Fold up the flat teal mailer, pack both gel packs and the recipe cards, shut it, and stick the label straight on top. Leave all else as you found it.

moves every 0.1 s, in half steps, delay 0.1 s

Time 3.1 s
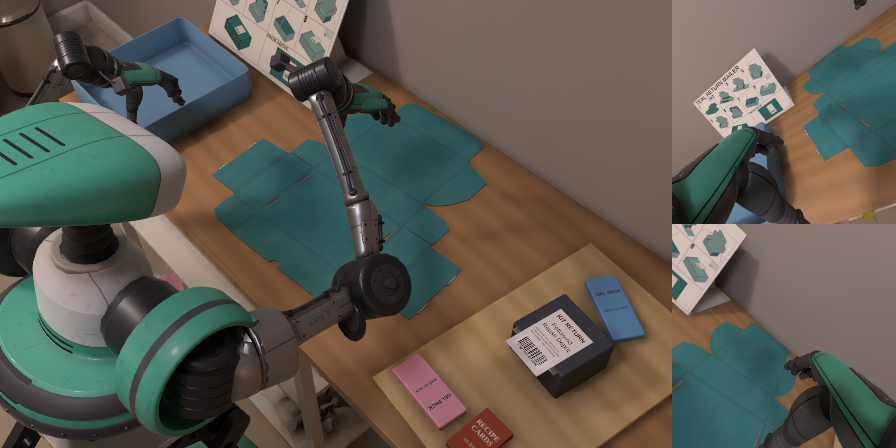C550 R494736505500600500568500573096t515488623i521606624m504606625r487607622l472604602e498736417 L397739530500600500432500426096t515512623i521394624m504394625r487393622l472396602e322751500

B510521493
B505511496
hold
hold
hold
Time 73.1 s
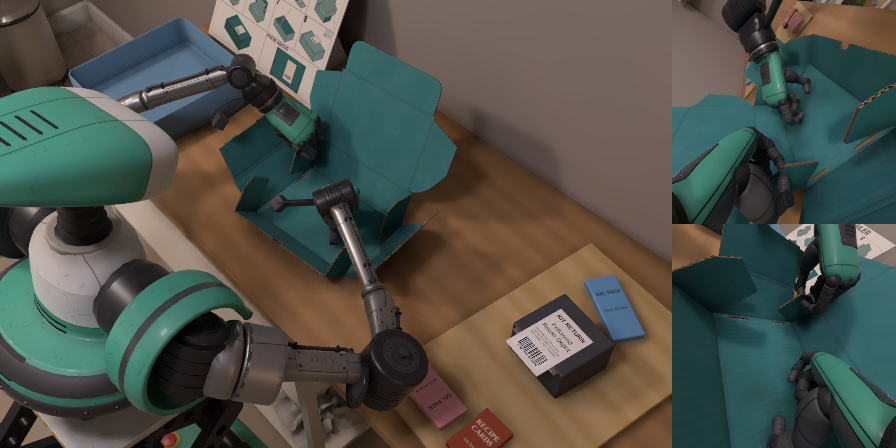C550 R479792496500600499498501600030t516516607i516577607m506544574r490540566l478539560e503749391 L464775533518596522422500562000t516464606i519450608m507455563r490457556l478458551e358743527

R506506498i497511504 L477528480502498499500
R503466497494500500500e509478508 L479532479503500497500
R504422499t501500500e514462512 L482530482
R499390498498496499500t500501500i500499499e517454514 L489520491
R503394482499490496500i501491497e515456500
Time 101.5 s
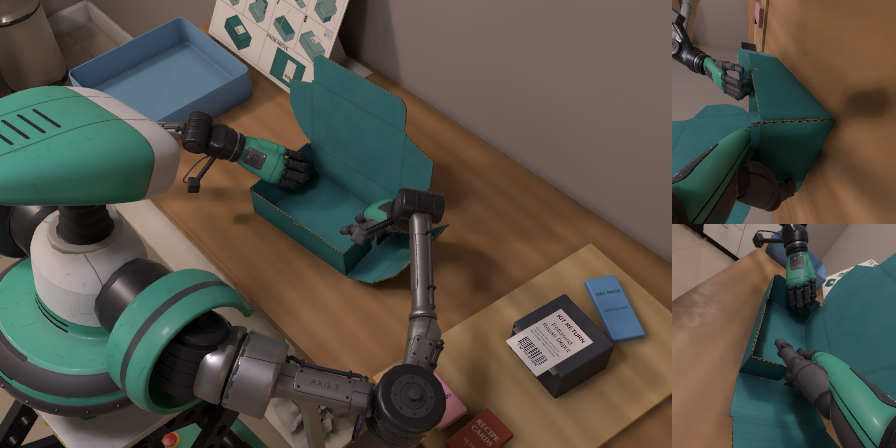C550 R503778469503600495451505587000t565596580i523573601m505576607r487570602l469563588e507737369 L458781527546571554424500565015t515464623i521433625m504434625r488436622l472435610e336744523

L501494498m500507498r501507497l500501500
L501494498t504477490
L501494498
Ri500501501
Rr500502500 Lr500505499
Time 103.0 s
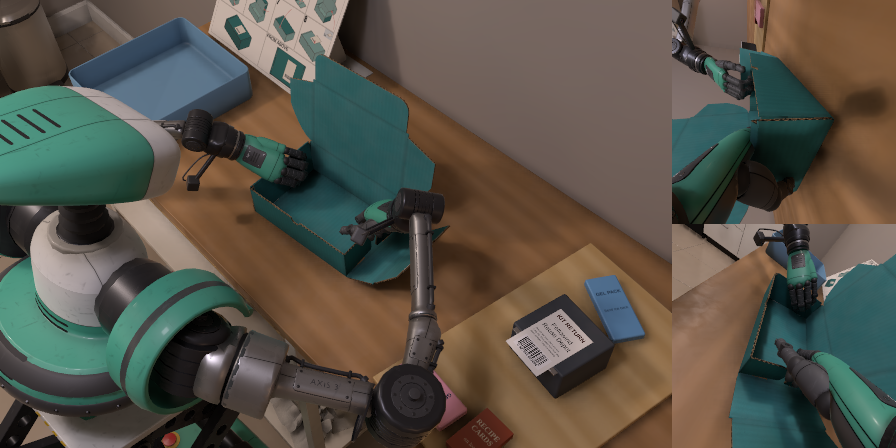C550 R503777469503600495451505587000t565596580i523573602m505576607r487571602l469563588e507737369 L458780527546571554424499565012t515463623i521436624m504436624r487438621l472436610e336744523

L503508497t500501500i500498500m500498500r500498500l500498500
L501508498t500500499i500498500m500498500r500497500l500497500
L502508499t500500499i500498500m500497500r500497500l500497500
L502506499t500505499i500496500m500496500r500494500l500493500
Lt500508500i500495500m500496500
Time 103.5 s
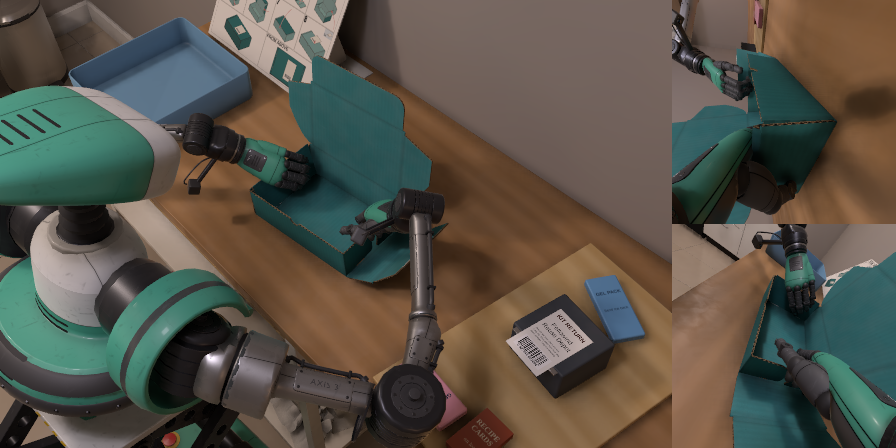C550 R503778469503600495451505587000t565596580i523573602m505576607r487571602l469563588e507737369 L459782526546571553424500565022t515468623i521431625m504433625r487435622l472433610e336745523

Lt500509501i500495501m500498501r500496500l500496500
Rm499500500 Lt500505501i500496500
Rr500499500 Lt500501501
Rr500499500 Lm500501500
Ri499500500 Li500501500
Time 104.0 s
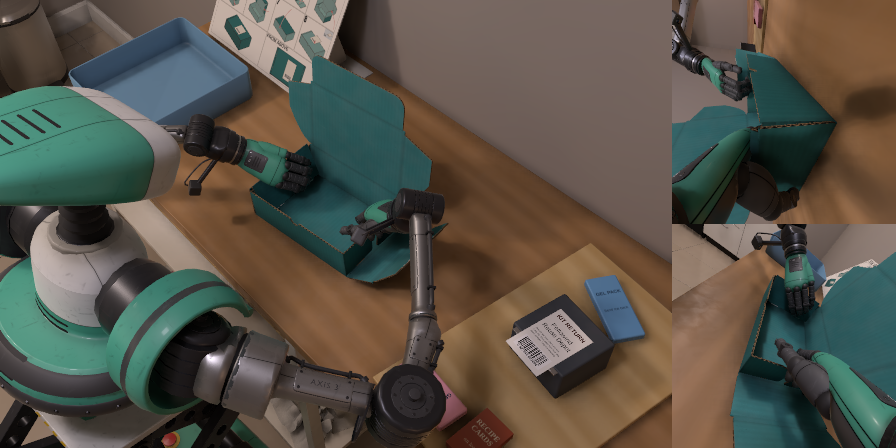C550 R503778469503600495451505587000t565596580i523573602m505576607r487571602l469563588e507737369 L459783526546571553424500565035t515477624i521424625m504430626r487430622l472428610e336745523

Rm500501500 L499500502t500495500i500504500m500501500r500505500l500505500
Rr500501500 L499498502
Ri501500500 L499496502t500495500i500499500r500505500
Rm501500500 Lt500496500r500505500l500506499
L501496502t500496500r500505500l500506500
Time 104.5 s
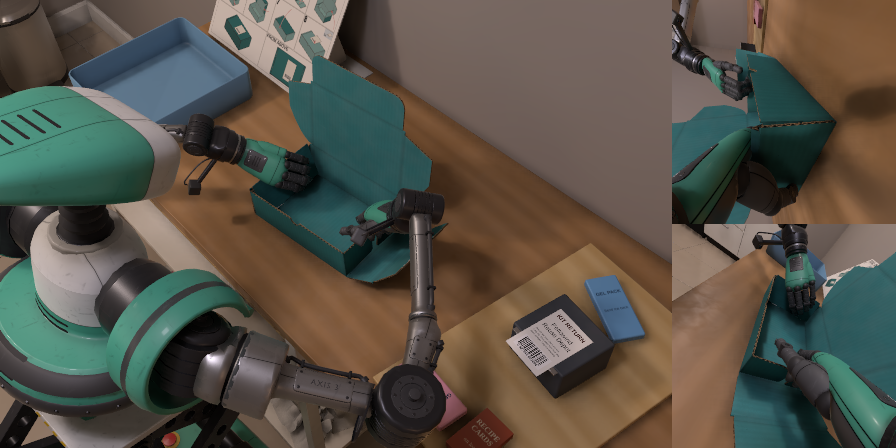C550 R503778468503600495451506587000t565596580i522573601m505576607r487570602l469563588e507737369 L459782526546571553424500565029t515472624i521425625m504430626r487435622l472432610e336745523

L501496502t500496500r500501500l500506500
Rm500500501 L499494502t500496500l500505500
L498494501t500495498i500503500m500503499r501496499l500493500
L498494501t501484494i500509499m500507498
Ri500500501m499499500 Lt503474489i500515497m500510496
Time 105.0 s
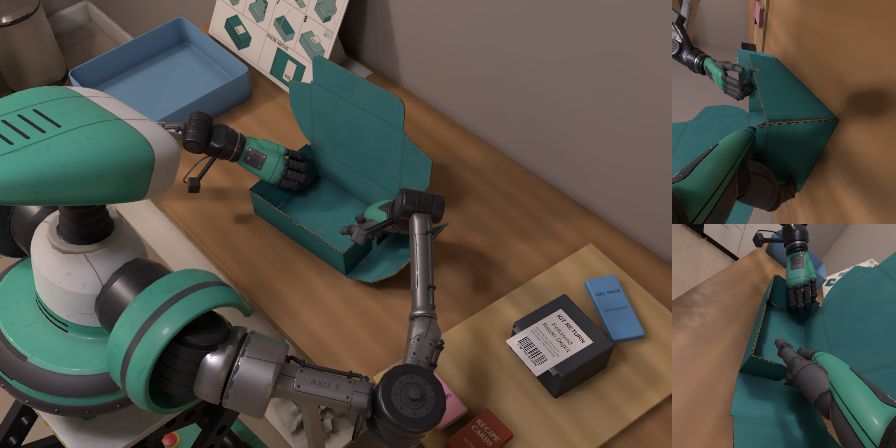C550 R503778469503600495451506587000t565596580i523573601m505576608r487571602l469563588e508737369 L458781526546571554424500565026t515468625i521424625m504429626r487435622l472439609e336744523

L500496500t503474489i500514497m500510497r500501500
L501496498t504477490i500512497m500510497r500503499l500501500
Rr500501500 L501494498m500511497
Ri501500501 Lr500503499
Lt504479490l501502500
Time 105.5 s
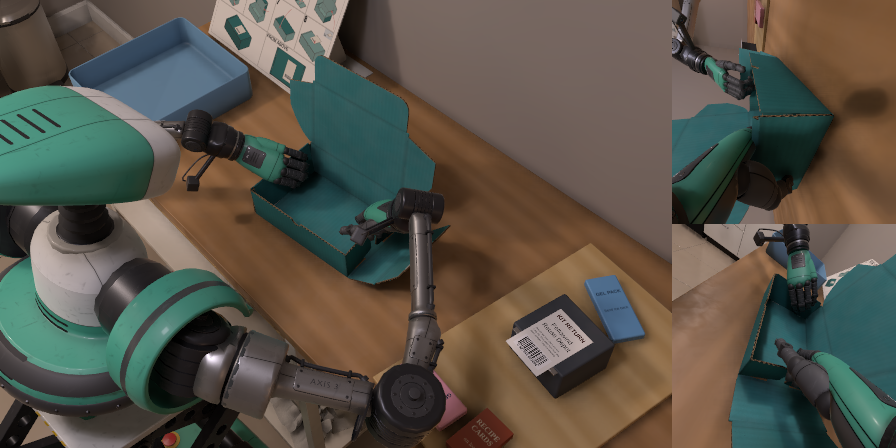C550 R503778469503600495451506587000t565596580i523573601m505576608r487570602l469563588e507737369 L458780527546571554424500565011t514460622i521433624m504434625r488435621l472432610e336744523

Lt504478490i499510497m501510496
Rm499500499
Ri500500501
Lt505478490
hold
L502500499
hold
Ri501499501
Rr500502501
hold
Rm500500501
hold
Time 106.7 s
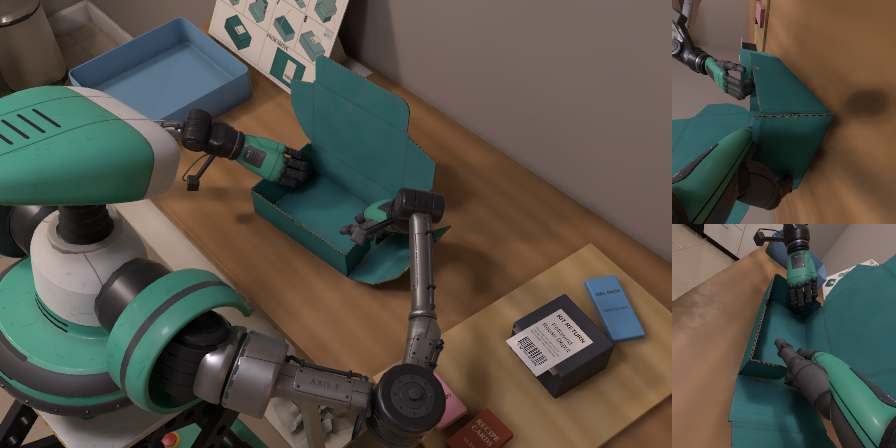C550 R503777469503600495451505587000t565596580i523573602m505576607r487571602l469563588e507737369 L458780527546571554424500565010t514459622i521433624m505435625r488435621l473434610e336744523

hold
Ri500499500 L501502498t504482493i500508498m500509497
Rm499499500 L501506498t502492497i500503499m500504498r500501500
Rr500501500 L501508498t500501500i500499500m500499500r500499500
L503508497l500499500
L503508497t500501500i500499500m500498500r500497500l500497500
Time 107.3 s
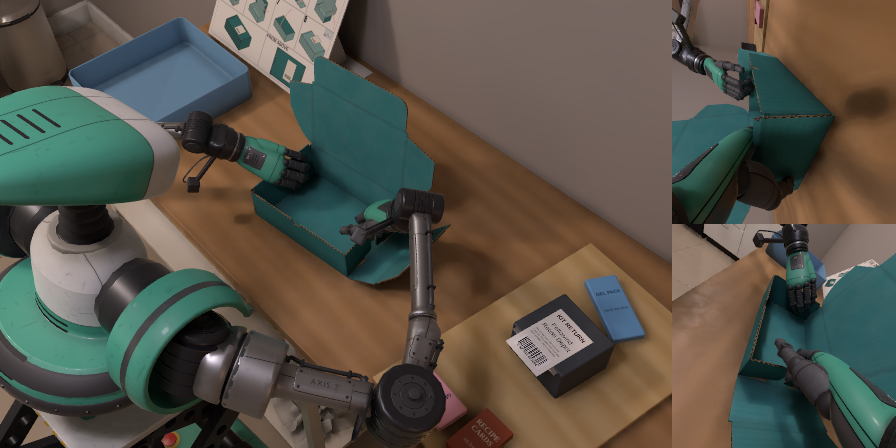C550 R503777469503600495451505587000t565596580i523573602m505576608r487571602l469563588e507737369 L458781526546571553424500565016t515463623i521431624m504433625r488435621l473434610e336744523

L502508499t500500499i500499500m500498500r500497500l500496500
Lt500501499i500496500m500496500r500495500l500495500
Lr500498500
Rr499500500 Li500497500
L500502500
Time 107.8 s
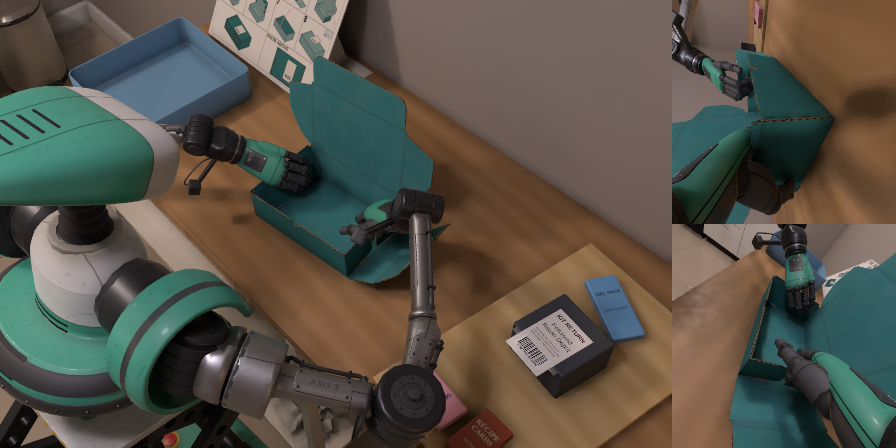C550 R503777469503600495451505587000t565596580i523573601m505576608r487571602l469563588e507737369 L459782526546571553424500565023t514466622i521426624m504429625r488431621l473428610e336745523

hold
Rr501500500 Li500501500
Rm500500499r501500500 L501500502t501507502i500498501m500505500r500503501l500505500
L501498502
L501496502t501505502i500499501m499500500r500500501l500501500
Ri500500501 Lt501490497i500506499m500502498r500499500
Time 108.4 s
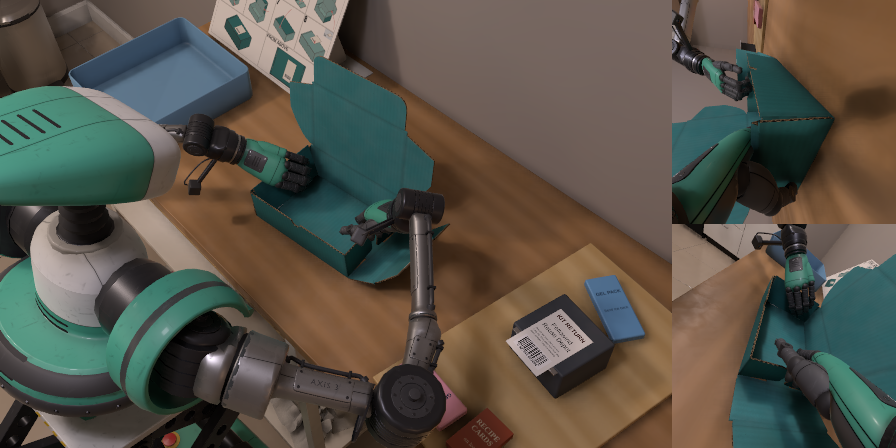C550 R503778469503600495451505587000t565596580i523572601m505575607r487570602l469563588e507737369 L459782526546571553424500565030t515472624i521424625m504430626r488433622l473432610e336745523

Rm500500501 L499496502t502477493i500513498m500505498
Ri500501501 L499496502t503471488i500516496m500509497
L498494501t502482493i500511498m500506498
Ri500501500r500501501 L501494498t503483493i499510498m500507498r500502500l500502500
L501494498t503481492i499511497m500508497
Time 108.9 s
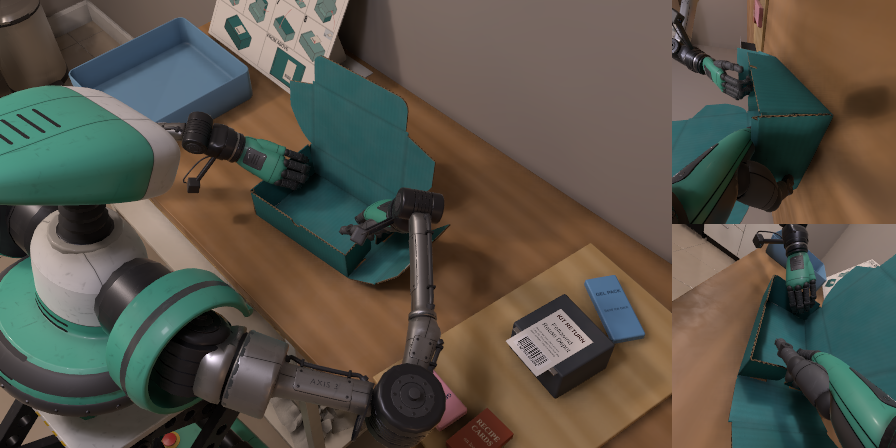C550 R503778469503600495451506587000t565596580i523573602m505576607r487570602l469563588e507737369 L458781527546571554424500565013t515460621i521432624m504433624r488432622l473430610e336744523

L502494499m500507498
L500494500t503479491i500511497m500508498r500502500l500502500
L500494500r500502500l500502500
Rr499500500 Li500511497m501509497r500502500l500502500
Ri500500501 Lt504479491i499511497r500502500l500502500
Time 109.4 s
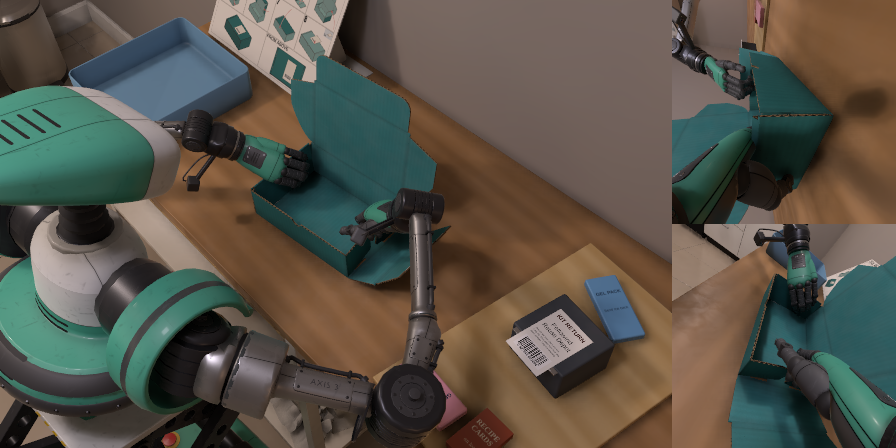C550 R503778469503600495451506587000t565596580i523573601m505576607r487571602l469563588e507737369 L458780527546571554424500565010t515459622i521434624m504435625r488435622l472433610e336744523

Lr500504499
Li499511497m500509497r500505498
Rr500501500 Ll500501500
Rm500501500
hold
Rr501501500
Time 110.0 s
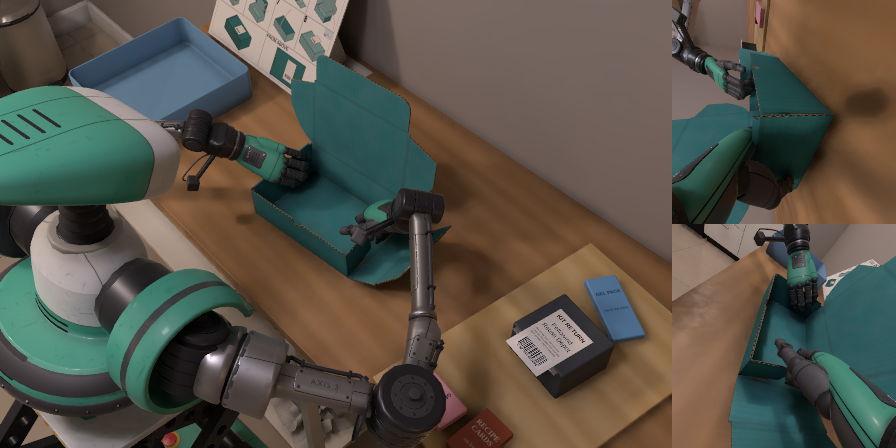C550 R503778469503600495451506587000t565596580i523573601m505576607r487571602l469563588e507737369 L458780527546571554424500565009t515459622i521435624m504435625r487436621l472435610e336744523

hold
Ri501500501
Rm500499500
hold
Rm499499500
Ri500499501r499500500
hold
Lt503481492i500509498m500508497r500503499
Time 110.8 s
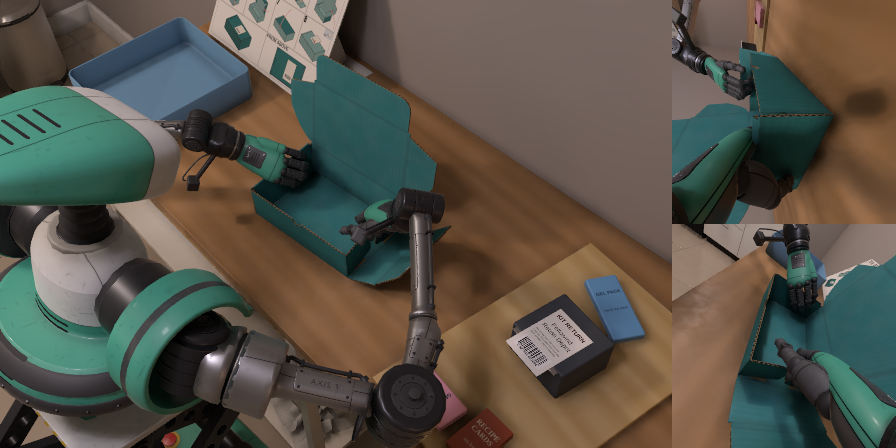C550 R503778469503600495451506587000t565596580i523573602m505576607r487571602l469563588e508737369 L458780527546571554424499565009t515459622i521435624m504435625r487436621l472435610e336744523

L502502499t501492497i500504499m500503499r500501500
L501504498t500501500i500499500m500499500r500499500
L501508498t500501500m500499500l500499500
L501508498t500501500i500499500m500498500r500498500l500497500
L502508499t500501499i500499499m500498499r500497500l500496500
Rm500501500r501500500 L502508499t500502499i500497499m500496499r500495500l500495500
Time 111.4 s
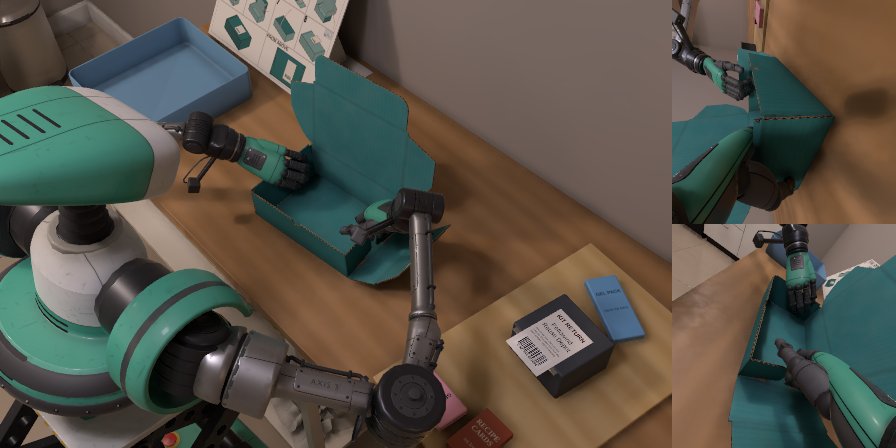C550 R503778469503600495451506587000t565596580i523573602m505575607r487571602l469563588e508737369 L459781526546571553424500565016t515463623i521432625m504433625r487435621l472434610e336744523

Lr500497500
Li500498500m500498500r500498500
Lm500501501
Ri500501500
Li500501500m500502500
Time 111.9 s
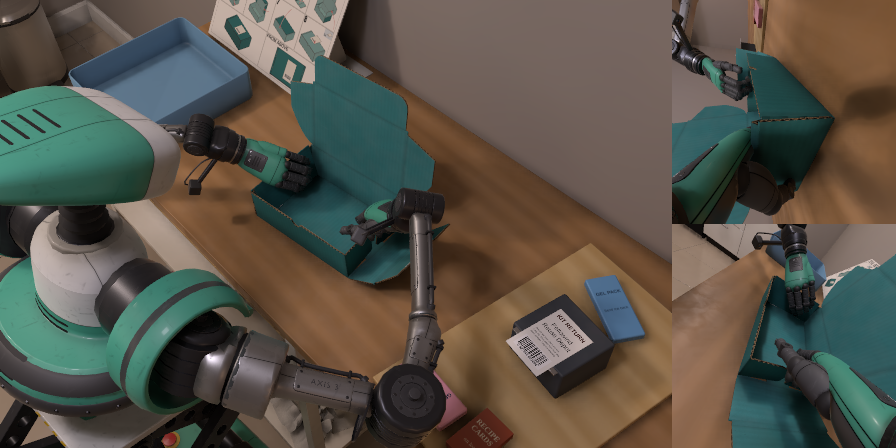C550 R503778469503600495451506587000t565596580i523572602m505576607r488571602l469563588e508737369 L459782526546571553424500565022t515466622i521427624m504430625r487431621l472430610e336745523

Rr499500500 Lt500505502i500499501m500501500r500502500l500501500
L500498500t501495499i500504500m500503499
Rm499500500 Lt502489497i500507499m500504499
L499496502t502485495i500509498m500505498
Ri501499501 L499494502t501486495i500508498m500505498
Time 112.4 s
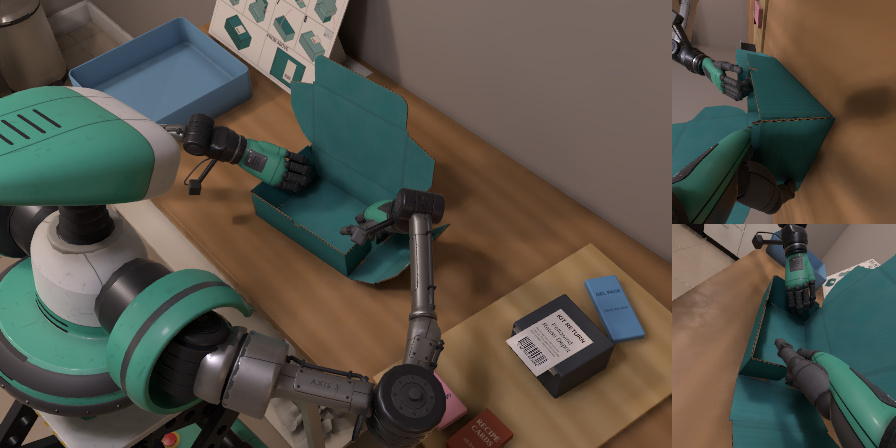C550 R503778469503600495451506587000t565596580i523573601m505576607r487571602l469563588e507737369 L459782526546571553424500565020t516465622i521429625m504431625r487432621l472430610e336745523

Lt501487495i500508498m500506498r500501500l500501500
L499494498t501488496r500502500l500502500
Rr501500500 L499494498
L500494500i499506499m500505499r500502500l500502500
L500494500t501488496
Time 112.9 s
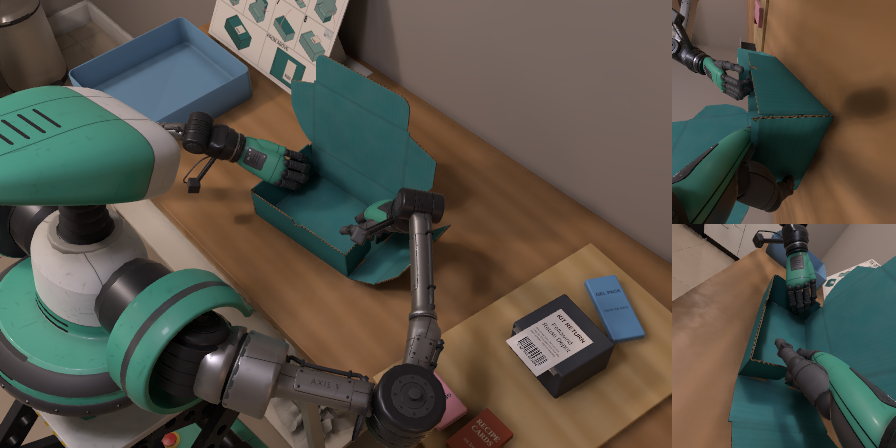C550 R503778469503600495451506587000t565596580i523573601m505576607r487570602l469563588e508737369 L458781526546571554424500565013t516461622i521432624m504434624r487434621l472432610e336744523

Rm500501501 Li499507499m500506499l500502500
L500496500t501487495r500502500
L499496502t501486495m500507498
Li500507499r500502500l500501500
Lt502485494i500508498m500507497r501503499
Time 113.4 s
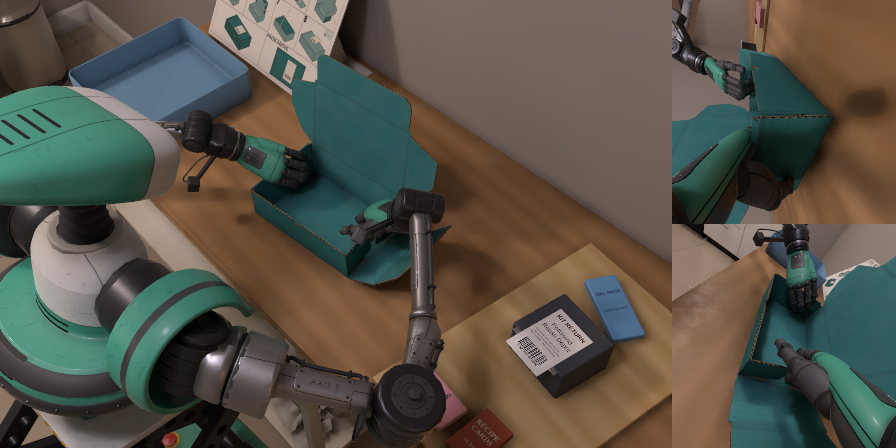C550 R503778469503600495451506587000t565596580i523573601m505576608r488570602l469563588e508737369 L458780526546571553424500565011t515460622i520434624m504435625r487435622l472434610e336744523

Ri500499501 L500498500t502483492i500509497m500508497r501504499
Rm499500500 Lt503480491i500510497m501509497r501505499
Rr499500500 Lt503479490i500510497
Lt503478490i500510497m501509497l501501500
Li499510497r500505498l501502500
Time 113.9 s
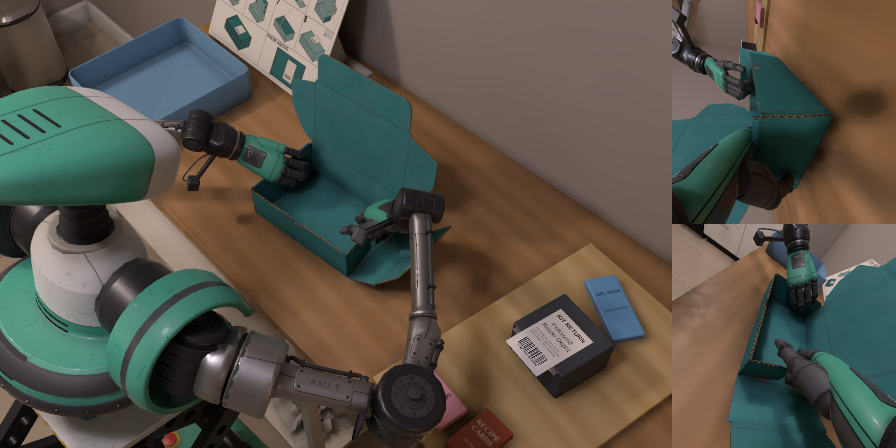C550 R503778469503600495451506587000t565596580i523572602m505576608r488570602l469563588e508737369 L458780527545571554424499565008t516459622i521436624m505436625r488437622l472435610e336744523

Rm500501499
Lt503478490i499510497m500509497
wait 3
Ri500501500m499500501
hold
hold
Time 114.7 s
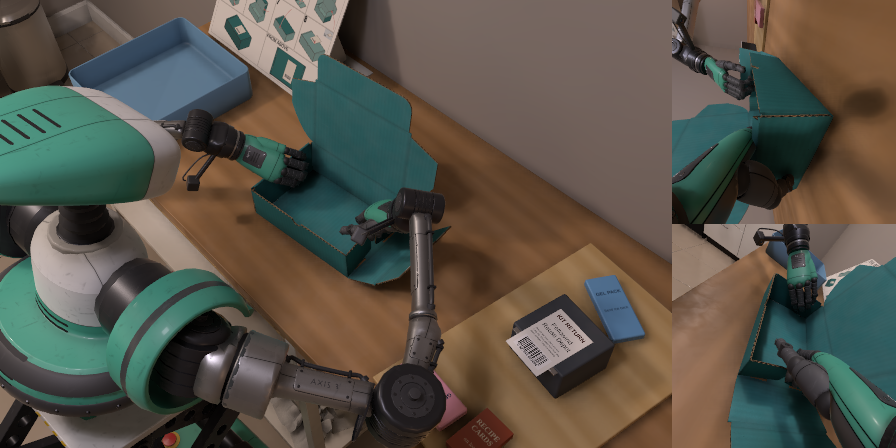C550 R503778469502600495451506587000t565596580i523573601m505576607r487570602l469563588e508737369 L458780527545571554424499565007t515459622i521437624m505437625r488437621l473437610e336744523

hold
hold
Rr501501500 L500506500t502480491i500508497r500504499
L500514500t502485494i500505499m500507497r500503499
L500520500t501488495i500503499m499506497
Ri501500501 L501520498t501490497i500502500m499505498
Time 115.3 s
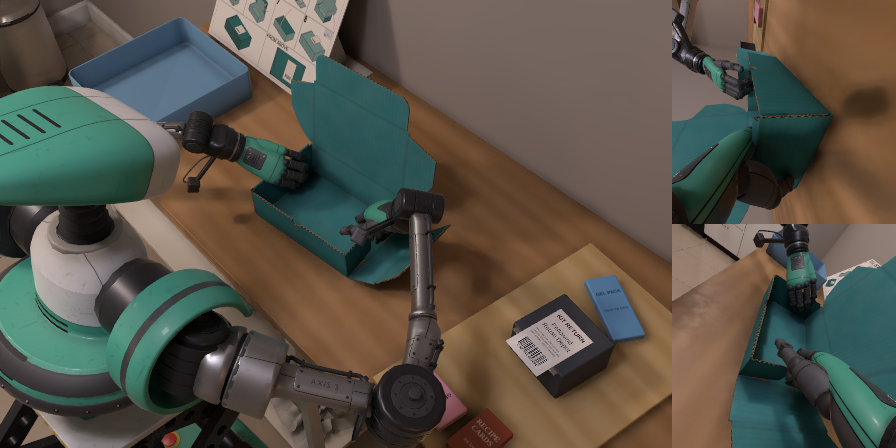C550 R503778469503600495451506587000t565596580i522573601m505576608r488571602l469563588e507737369 L458782527546571554424500565008t515460622i521436624m504437625r487438621l473437610e336745523

R501504498498500499500 L501520498t501491497r500502499
L501526498t502492498i500501500m500504499
L502532499t502492498m501503499r500501500
Ri500499501m500501500 L500538500t502492497i500501499
hold
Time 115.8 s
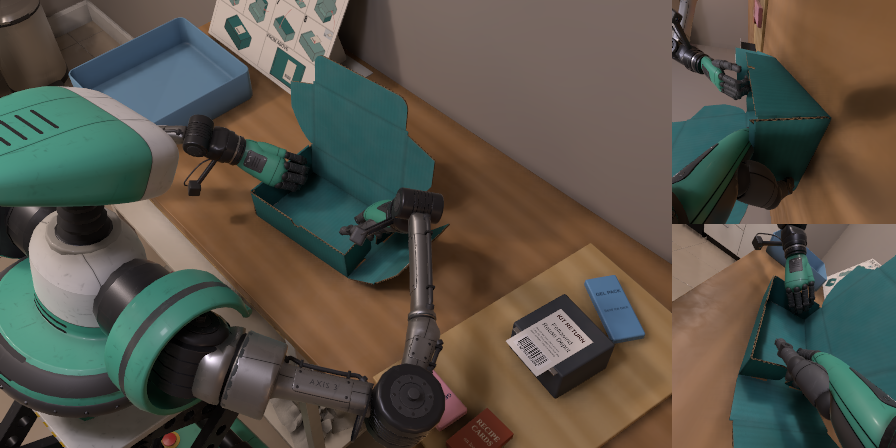C550 R503777468503600495451506587000t565596580i523574602m504576608r488571602l469563588e507737369 L458783526546571553424501565009t514462623i521437624m504439625r487439621l473437610e336745523

Ri500498501 Lt503491497m500501500
hold
Lt504491498
hold
R502506501
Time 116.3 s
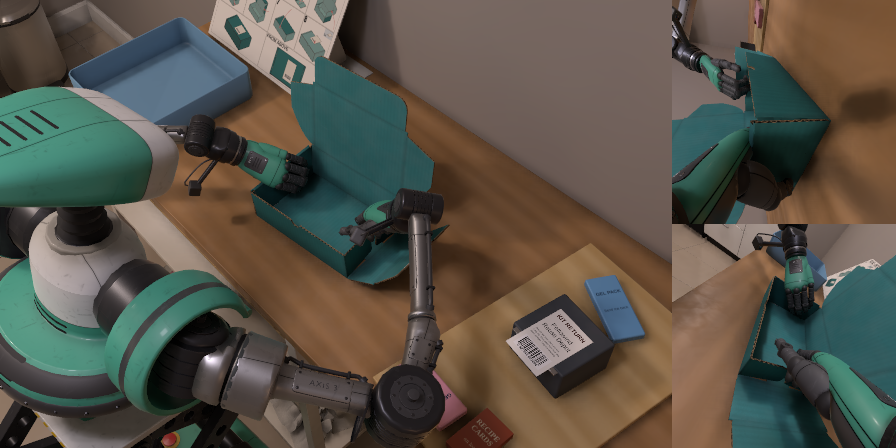C550 R503777468503600495451506587000t565596580i522572602m505576607r488571602l469563588e508737369 L458784526545573552424501565010t512463623i521438624m504439625r487439621l473437610e337745523

L499532504t504493498i500499501
Ri501500500 L500534506i500498501m500500499
L500536506t504494499
Ri501501500m500500499 L498538507t504494498
L498538507t504495498
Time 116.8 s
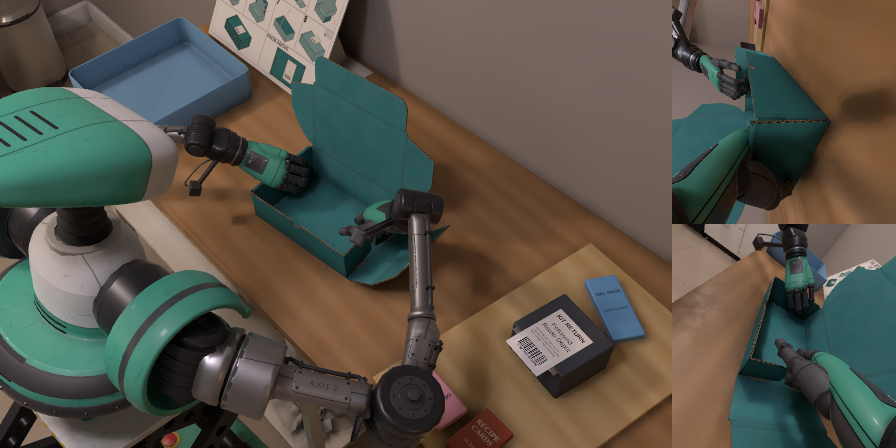C550 R503777468503600495451506587000t565596580i523572601m505576607r488571602l469563588e507737369 L459784526545573551424501565011t512464624i521436625m504439624r487439621l473437610e337746523

L498538507i500499500
Ri500500501m499500500 Lm500500501
Rm499500501r499499500 Lt503494499
Lt503494499
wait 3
L498528509t503496499m500499500r500499500
L500520508t503502500i500498500m500496500r500496500l499496500
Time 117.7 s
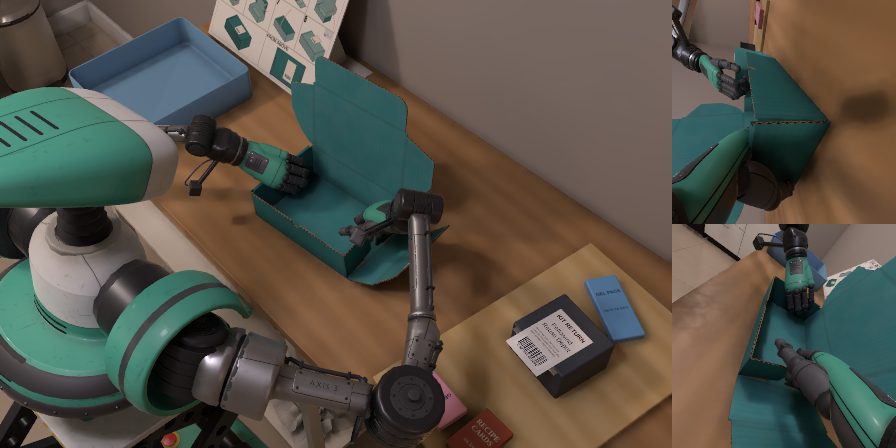C550 R503777468503600495451506587000t565596580i523573602m505575607r487570602l469563588e508737369 L458784525544574551424500565013t513464624i521435625m504439625r487439621l473437610e337746523

Rm500501501 L500512506t502509501i500496501m500493501r500493500l500493500
Ri500500501 L500504506t502511501m500493501r500493500l500493500
L500496506m500496500l500495499
L501492504
Rm499501500r500501500 L501492504
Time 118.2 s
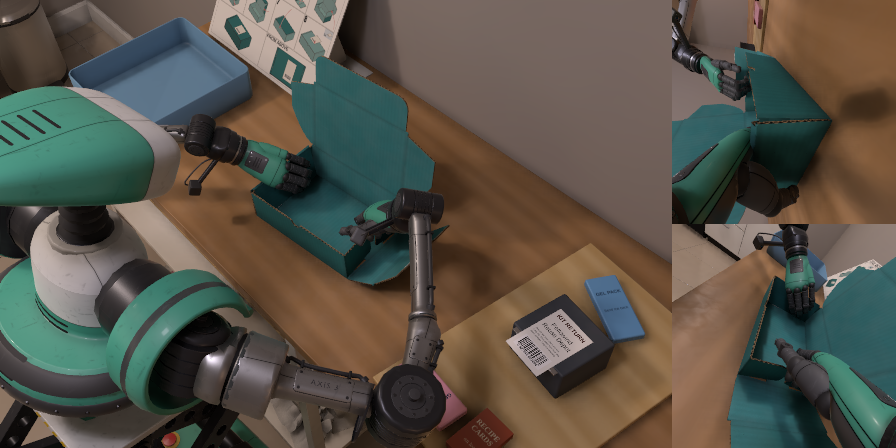C550 R503778468503600495451506587000t565596580i523573602m505576608r487570602l469563588e508737369 L459783526545572553424500565030t515475625i521430626m504431625r487431621l472429609e337745523

hold
hold
hold
Ri499500500 Li499502499
Rr501500501 Li499503499
hold
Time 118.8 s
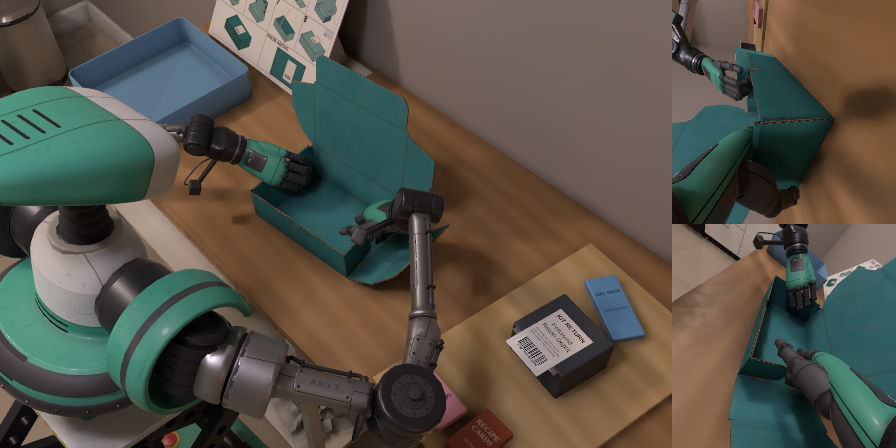C550 R503778468503600495451506587000t565596580i522573602m505576608r487571602l469563588e508737369 L459782526546571553424500565030t515476625i521429626m504431625r487431621l472428609e336745523

hold
Ri501500500 Li500503499
Rr500500499
hold
Rm500499500 L500502500i501503500
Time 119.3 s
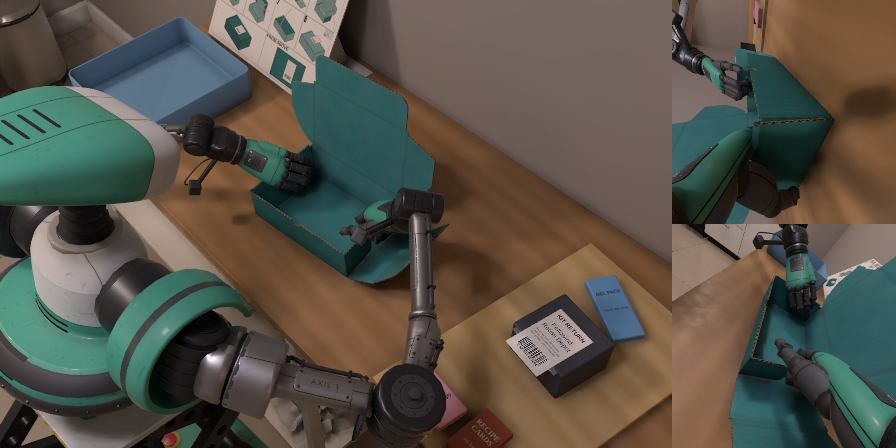C550 R503778468503600495451506587000t565596580i523573601m505576608r488570602l469563588e508737369 L459782526546571553424500565030t515476625i521431625m504431625r487431621l472428609e336745523

Ri501499500 Lt500496499i501500500m500502500r500502500l500503500
L498500501t500494499i500499500m500505500r500504500l500505500
Lt500494500i500498500r500504500l500505500
Rr499500501 L499498502m500499500r500504500l500505500
L501496502t500497500m500499499r500504500l500505500
L499496502t500496500r500504500
